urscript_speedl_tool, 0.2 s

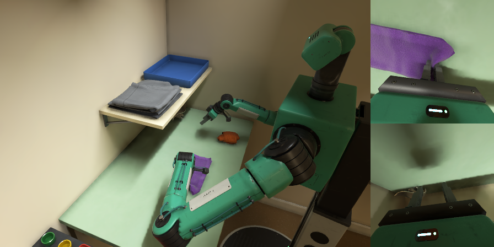R 131 840 1269, -58 79 23, -38 -1 -93, 50. L 29 936 828, 7 98 20, -35 21 -91, 9. Base. Camera 953, 1 56 83, 100 -2 0

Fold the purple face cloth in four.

speedl(in_tool([0.000, 0.000, 0.000, 0.00, 0.00, 0.00]), a=5) # right
rq_move(139) # right
speedl(in_tool([-0.001, 0.003, 0.001, 0.12, -0.01, 0.00]), a=5) # left
rq_move(239) # left
set_base([0.000, 0.000, 0.00])
